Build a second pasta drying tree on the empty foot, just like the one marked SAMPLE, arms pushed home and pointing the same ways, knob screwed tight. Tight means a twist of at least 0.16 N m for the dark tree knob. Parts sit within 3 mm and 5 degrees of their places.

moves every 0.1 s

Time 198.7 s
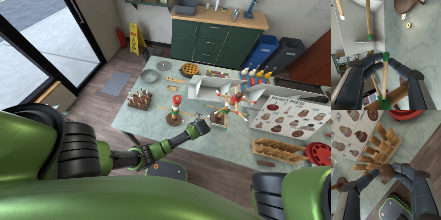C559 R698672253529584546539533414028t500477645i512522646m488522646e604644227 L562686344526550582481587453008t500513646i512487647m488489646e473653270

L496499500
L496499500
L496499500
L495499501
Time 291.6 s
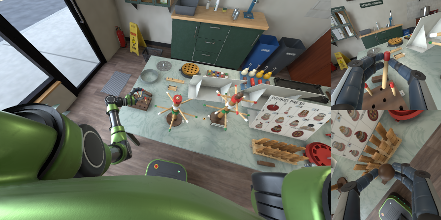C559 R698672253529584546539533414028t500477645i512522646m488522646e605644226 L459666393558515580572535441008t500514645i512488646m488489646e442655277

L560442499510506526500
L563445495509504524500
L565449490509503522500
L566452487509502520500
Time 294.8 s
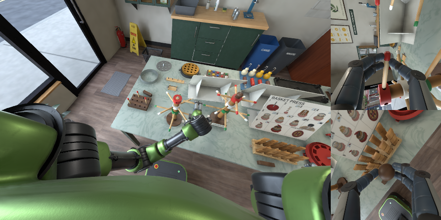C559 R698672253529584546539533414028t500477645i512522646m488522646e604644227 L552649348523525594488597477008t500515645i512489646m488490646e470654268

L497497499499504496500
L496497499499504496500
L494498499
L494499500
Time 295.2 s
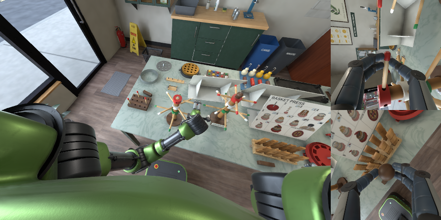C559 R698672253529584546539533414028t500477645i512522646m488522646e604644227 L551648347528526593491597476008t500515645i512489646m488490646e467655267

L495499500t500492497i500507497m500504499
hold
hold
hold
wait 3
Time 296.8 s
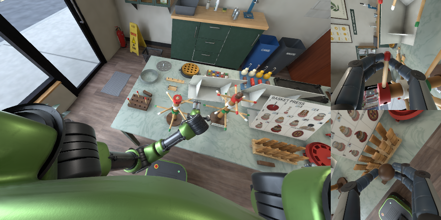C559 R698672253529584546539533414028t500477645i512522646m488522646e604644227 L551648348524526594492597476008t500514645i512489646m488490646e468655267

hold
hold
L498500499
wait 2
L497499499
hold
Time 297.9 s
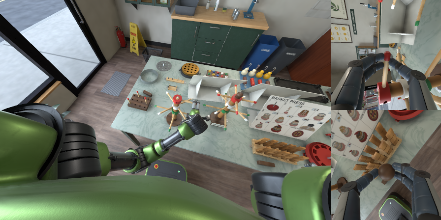C559 R698672253529584546539533414028t500477645i512522646m488522646e604644227 L549648348524526594492597476008t500514645i512489646m488490646e467655267

hold
hold
L498500499
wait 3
L496499500
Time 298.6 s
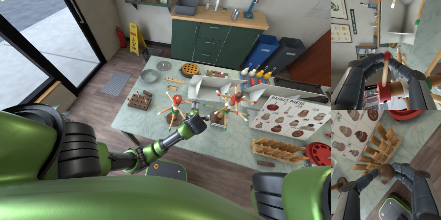C559 R698672253529584546539533414028t500477645i512522646m488522646e604644227 L549648348524526594492597476008t500514645i512489646m488490646e466655267

L494499500500501499500
L492499501
L492499501
L492499501
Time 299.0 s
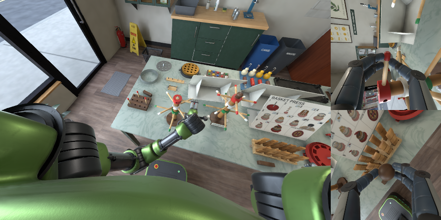C559 R698672253529584546539533414028t500477645i512522646m488522646e604644227 L547648349525526593493597476008t500514645i512489646m488490646e465655266

L493499501
L494501500500500502500
L496502500501500503500
L498502499501500503500
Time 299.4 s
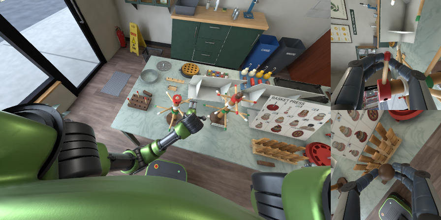C559 R698672253529584546539533414028t500477645i512522646m488522646e604644227 L545649349525526593491597476008t500514645i512489646m488490646e464655266

hold
hold
hold
Lt500494498i500505499
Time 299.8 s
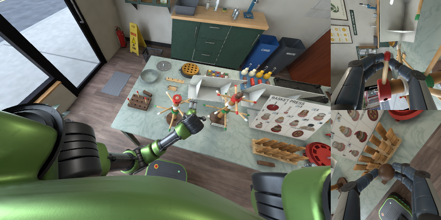C559 R698672253529584546539533414028t500477645i512522646m488522646e604644227 L545649349525525593489597476008t500514645i512489646m488490646e464655266

L498500499t500498499i500502499m500501499
Lt500501500i500499500m500499500
L498500498t500502500i500498500m500498500
L497498493t500503500i500497500m500497500
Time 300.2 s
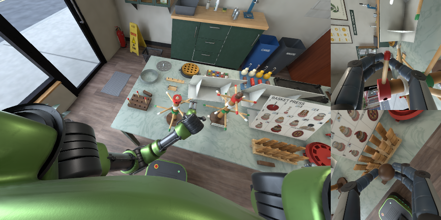C559 R698672253529584546539533414028t500477645i512522646m488522646e604644227 L545649349525525593490597476011t500516645i512487646m488488647e464655266

L495495486t500504500i500496500m500496500
L490492478t500508500i500491500m500489500
L484491474499500498500
L469491478497500493500i500494500
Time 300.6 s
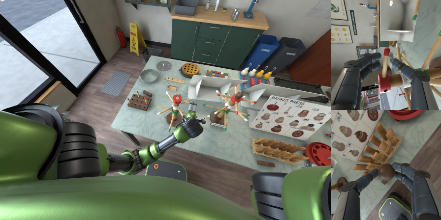C559 R698672253529584546539533414028t500477645i512522646m488522646e604644227 L543647343525526593490597476026t500523645i512480646m488479647e461656264

L453492486494499487500
L435494498492498481500
L424497508491496478500i500499500
L419502517491493477500
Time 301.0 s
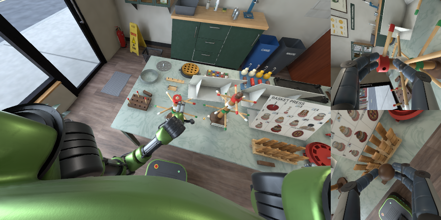C559 R698672253529584546539533414028t500477645i512522646m488522646e604644227 L525646341528529591508594468031t500524645i512477646m488476647e445657256

L420507523492489477500
L422513528493487477500
L423516531494485476500
L424519533495485475500
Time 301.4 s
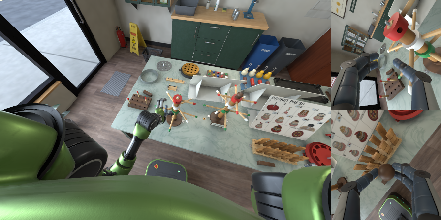C559 R698672253529584546539533414028t500477645i512522646m488522646e605644227 L499649351525531592537585462031t500524645i512477646m488476647e438654240

L424521535496485474500
L425524536498486474500
L426527537499486473500
L427530537502487473500
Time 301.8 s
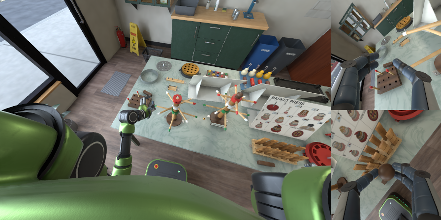C559 R698672253529584546539533414028t500477645i512522646m488522646e605644227 L474657363519529594566567466031t500524645i512477646m488476647e449654234

L428532538504488472500
L429534538505489472500
L430535538506489472500
L432537538507489471500
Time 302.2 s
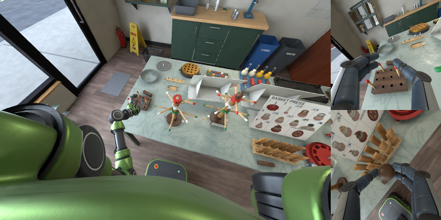C559 R698672253529584546539533414028t500477645i512522646m488522646e604644227 L451668377515519597588543478031t500524645i512477646m488476647e454656245

L433538538507489471500
L437538537507489472500
L443537533507490475500
L455535526505492480500
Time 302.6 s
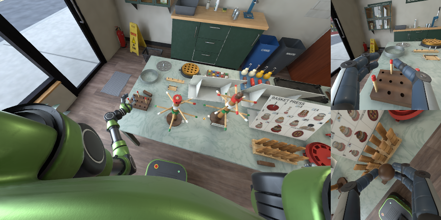C559 R698672253529584546539533414028t500477645i512522646m488522646e605644227 L430681390508507599599513491031t500524645i512477646m488476647e448657262

L467533518503494485500
L481530509502496491500
L491529503
L497528500
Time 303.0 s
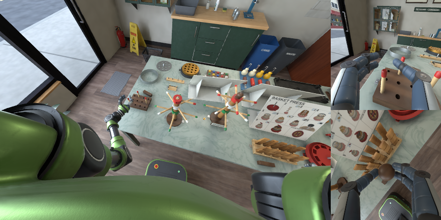C559 R698672253529584546539533414028t500477645i512522646m488522646e605644226 L422691395503503600600500497031t500524645i512477646m488476647e442656271

L499527499
L500526499
L499522499
L499515499
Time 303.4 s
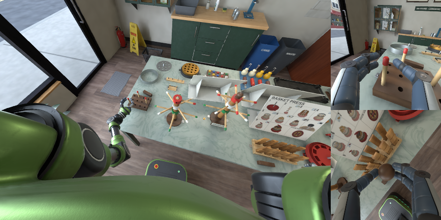C559 R698672253529584546539533414028t500477645i512522646m488522646e605644227 L421700395503503600600500497031t500524645i512477646m488476647e439655276

hold
hold
hold
hold
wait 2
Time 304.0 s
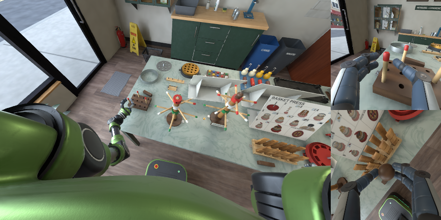C559 R698672253529584546539533414028t500477645i512522646m488522646e605644227 L421702395503503600600500497031t500524645i512477646m488476647e439654277

L498500499501500500500
L497500499502500500500
hold
L498500499
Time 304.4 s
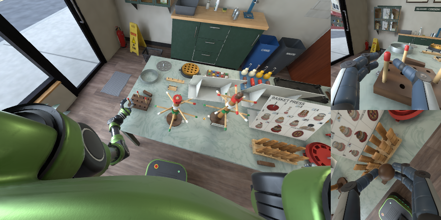C559 R698672253529584546539533414028t500477645i512522646m488522646e605644227 L421702395503502600600500497031t500524645i512477646m488476647e438654277

hold
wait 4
Lt500496500i500504500m500505500
hold
Lt500496500i500504500m500505500
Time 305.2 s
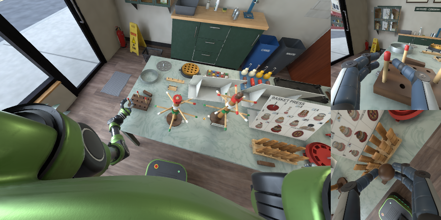C559 R698672253529584546539533414028t500477645i512522646m488522646e605644227 L421702395503502600600500497026t500522645i512479646m488479647e438654277

Lt500496500i500504500m500505500
Lt500496500i500504500m500505500
Lt500496500i500504500m500505500
Lt500496500i500504500m500505500
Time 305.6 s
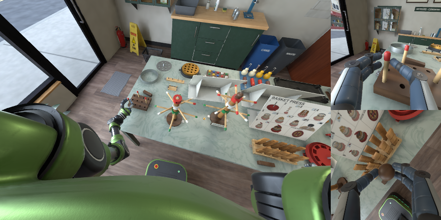C559 R698672253529584546539533414028t500477645i512522646m488522646e605644227 L421702395503502600600500497016t500517645i512484646m488485647e438654277

Lt500496500i500504500m500505500
Lt500496500i500504500m500505500
Lt500501500i500504500m500505500
Lt500499499i500501500m500502499
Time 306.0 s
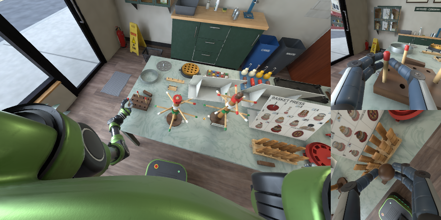C559 R698672253529584546539533414028t500477645i512522646m488522646e605644227 L421702395503502600600500497010t500515646i512487647m488489647e438654277

Lt500494498i500502499m500504498
Lt500490496i500504498m500505497
Lt500490496i500505497m500506497
Li500506498m500507497
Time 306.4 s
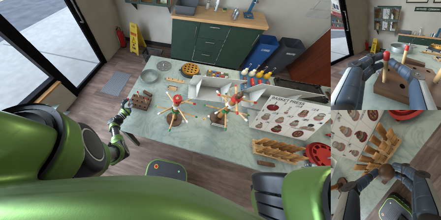C559 R698672253529584546539533414028t500477645i512522646m488522646e605644227 L421702395503502600600500497008t500513645i512487646m488489647e438654277

Lt500492497m500508497
hold
hold
L499490499
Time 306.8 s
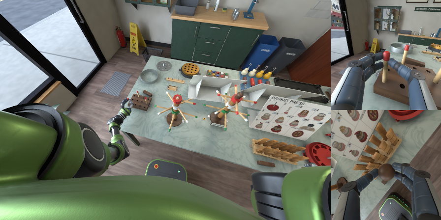C559 R698672253529584546539533414028t500477645i512522646m488522646e605644227 L421702395503502600600500497008t500513644i512487646m488489647e438654277

L499481499
L499472498
L499468498
L503466501500501499500
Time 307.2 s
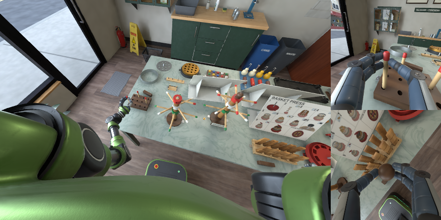C559 R698672253529584546539533414028t500477645i512522646m488522646e605644227 L421693394503502600600500497008t500513644i512487646m488489647e441655273

L509465505499503498500
L525466513498508496500
L540467521496512494500i500507497
L554469530493516492500
